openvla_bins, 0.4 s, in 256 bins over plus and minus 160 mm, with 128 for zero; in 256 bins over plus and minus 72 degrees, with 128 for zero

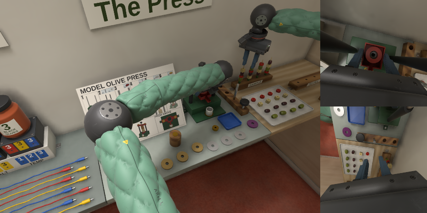R 405 -195 890, 6 72 69, -68 -47 55, 30. L 212 -74 969, -14 31 94, 92 -30 24, 57. Base. Camera 725, -6 -72 -69

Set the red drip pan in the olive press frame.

128 128 128 128 128 128 70 129 133 133 128 128 128 111 128 128 128
